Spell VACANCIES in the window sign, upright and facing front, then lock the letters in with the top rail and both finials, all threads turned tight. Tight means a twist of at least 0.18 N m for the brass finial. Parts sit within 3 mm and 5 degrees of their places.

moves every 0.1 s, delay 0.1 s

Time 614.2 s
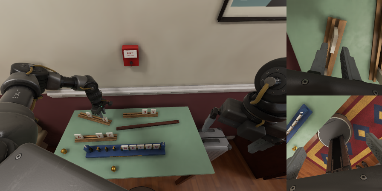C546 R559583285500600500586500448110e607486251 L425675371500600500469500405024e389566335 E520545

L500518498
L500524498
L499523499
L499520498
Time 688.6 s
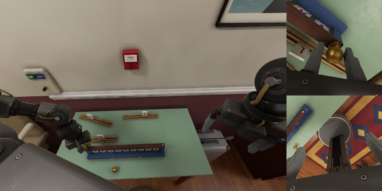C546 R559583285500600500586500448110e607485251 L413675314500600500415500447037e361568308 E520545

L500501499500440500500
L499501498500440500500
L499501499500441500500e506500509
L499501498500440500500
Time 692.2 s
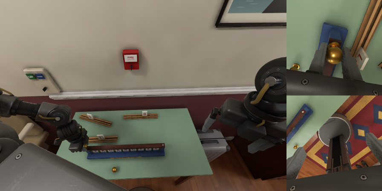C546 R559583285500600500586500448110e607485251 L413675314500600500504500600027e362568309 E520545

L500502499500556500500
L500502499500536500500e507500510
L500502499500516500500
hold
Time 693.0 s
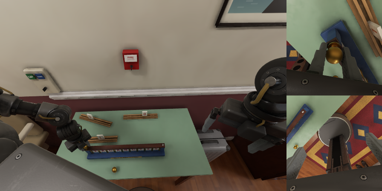C546 R559583285500600500586500448110e607485251 L413675314500600500571500570027e362567310 E520545

L499501499500457500500
L499501499500444499500
L499501498500440499500
L499501498500440500500e506501508
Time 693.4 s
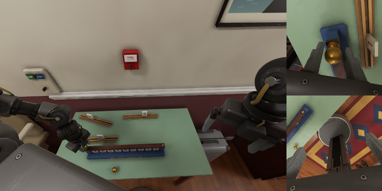C546 R559583285500600500586500448110e607485251 L413675314500600500532500595037e361568309 E520545

L500501498500440500500
L500501500500440500500
L500501499500440500500
L499501499500440500500
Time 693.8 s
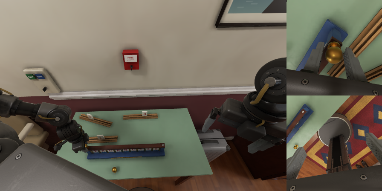C546 R559583285500600500586500448110e607486251 L413675314500600500453500588037e361568309 E520545

L500501498500440500500e507500510
L499501498500440500500
L500501499500441500500
L499501499500440500500
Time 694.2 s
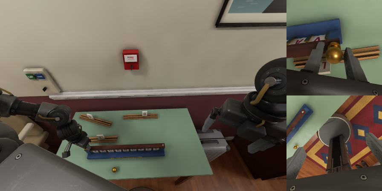C546 R559583285500600500586500448110e607485251 L413675314500600500403500525037e362567309 E520545

L500501499500440500500
L499501498500439500500
L500501498500441500500
L499501498500441500500e508500510
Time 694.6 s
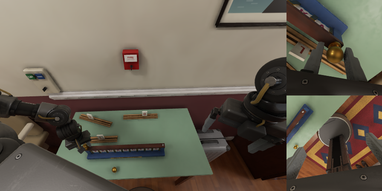C546 R559583285500600500586500448110e607485251 L413675314500600500415500447037e361568308 E520545

L500501499500440500500
L500501500500440500500
L500502499500441500500
L499501499500440500500
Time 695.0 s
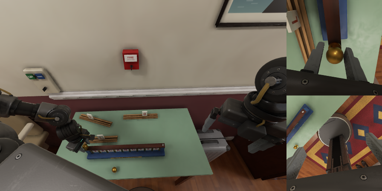C546 R559583285500600500586500448110e607485251 L413675314500600500481500402037e361568309 E520545

L499501499500440500500
L499501498500439500500
L500501498500441500500
L500501498500440500500e507500510
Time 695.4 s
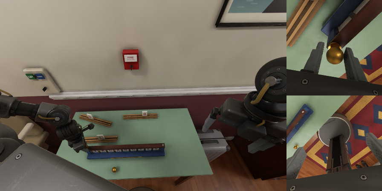C546 R559583285500600500586500448110e607485251 L413675314500600500559500419037e361568308 E520545

L500501499500444500463
L500501500500465500500
L499502498500491500500
L499501498500522499500
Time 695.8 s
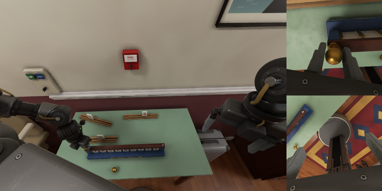C546 R559583285500600500586500448110e607485251 L413675314500600500597500476028e361568309 E520545

L499501498500545500500
L499501498500557500500
L499501498500560500500
L499502498500560500500
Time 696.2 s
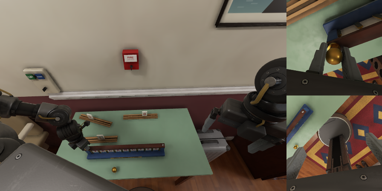C546 R559583285500600500586500448110e607485251 L413675314500600500576500435027e361568308 E520545

L498502499500560500500
L498502499500559500500e507499510
L498502499500559500500
L498502499500559500500
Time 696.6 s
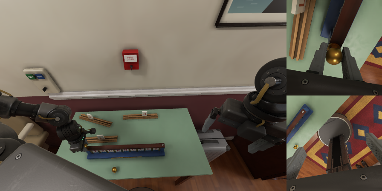C546 R559583285500600500586500448110e607485251 L413675314500600500504500400027e361568308 E520545

L498502500500559500500
L498502500500559500500
L498502500501558500500
L498502501501559500500
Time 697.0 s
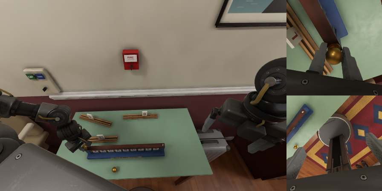C546 R559583285500600500586500448110e607486251 L413675314500600500431500428027e361568309 E520545

L498502501501559500500e507500509
L499502501501559500500
L499502501501559500500
L499502501501560500500
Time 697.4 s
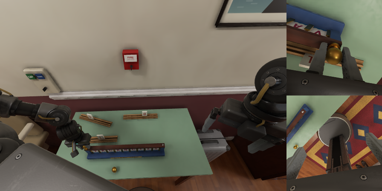C546 R559583285500600500586500448110e607485251 L413675314500600500400500499027e361568309 E520545

L500502501500560500500
L500502501500559500500e508500511
L500502501501559500500
L501502501501559499500
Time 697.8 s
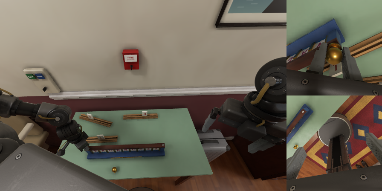C546 R559583285500600500586500448110e607485251 L413675314500600500431500572027e362568309 E520545

L501502500500560499500
L501502500500559500500
L501502500500559500500
L501502499500559500500e508500511
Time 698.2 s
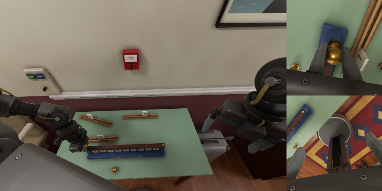C546 R559583285500600500586500448110e607486251 L413675314500600500504500600027e362568309 E520545

L501502499500555500500
L501502499500537500500
L501502499500516500500
hold
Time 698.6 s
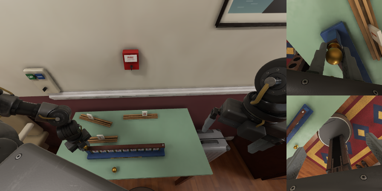C546 R559583285500600500586500448110e607486251 L413675314500600500568500574027e362567309 E520545

hold
L501502498500502500510
L501502498500499500500
L501502498500480500500
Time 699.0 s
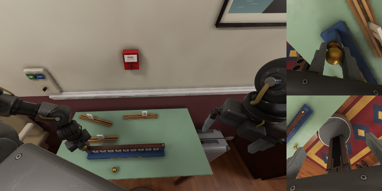C546 R559583285500600500586500448110e607486251 L413675314500600500571500571028e362567310 E520545

L500501499500457500500
L499501499500443499500
L499501499500440499500
L499501499500440500500e506501508
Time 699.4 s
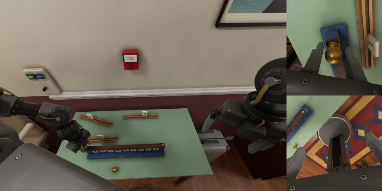C546 R559583285500600500586500448110e607485251 L413675314500600500532500595037e362568309 E520545

L500501499500440500500
L500501499500440500500
L500501498500440500500
L499501498500441500500e507500509
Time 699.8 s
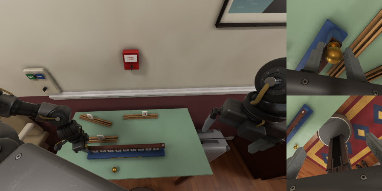C546 R559583285500600500586500448110e607485251 L413676314500600500452500588037e361568309 E520545

L499501498500440500500
L499501499500440500500
L500501499500440500500
L500501499500440500500
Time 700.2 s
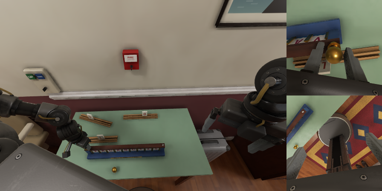C546 R559583285500600500586500448110e607485251 L413675314501600500403501525037e361568309 E520545

L500501499500440500500
L499501498500440500500
L499501498500440500500e507502508
L500501499500441500500
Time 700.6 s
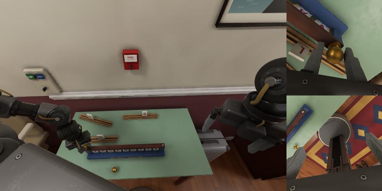C546 R559583285500600500586500448110e607485251 L413675314500600500416500446037e361568308 E520545

L500501500500441500500
L499501499500440500500
L499501498500439500500
L500501498500440500500e507502509
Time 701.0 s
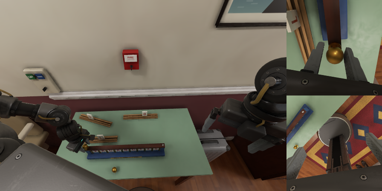C546 R559583285500600500586500448110e607485251 L413675314500600500482500402037e361568308 E520545

L500501498500440500500
L500501500500441500500
L500502499500440500500
L499502498500440500500
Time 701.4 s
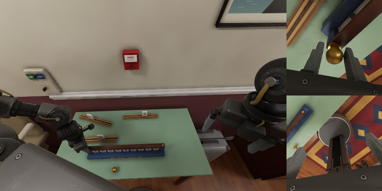C546 R559583285500600500586500448110e607486251 L413675314500600500559500419037e361569308 E520545

L499501499500444500463e506502508
L499501498500465499500
L500501499500492499500
L499501499500523500500
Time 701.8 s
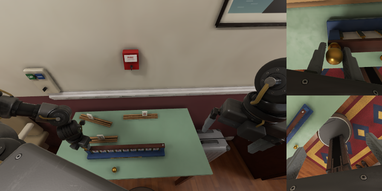C546 R559583285500600500586500448110e607486251 L413675314500600500597500478028e361569308 E520545

L499501499500545500500
L499501499500556500500e507501509
L499501499500558500500
L499501499500560500500
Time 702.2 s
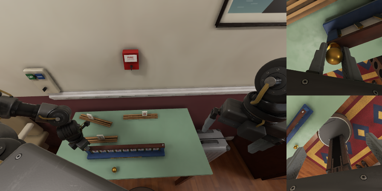C546 R559583285500600500586500448110e607485251 L413675314500600500576500435027e361569308 E520545

L499501499500560500500
L499501499500560500500e506500509
L499501499500559500500
L499501499500559500500
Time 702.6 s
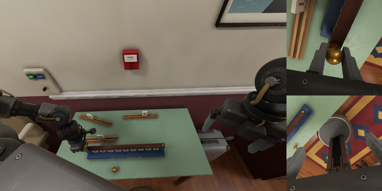C546 R559583285500600500586500448110e607485251 L413676314500600500505500400027e361569309 E520545

L499501500500559500500
L499501500500559500500
L499501500500559500500e506500509
L499501500500560500500
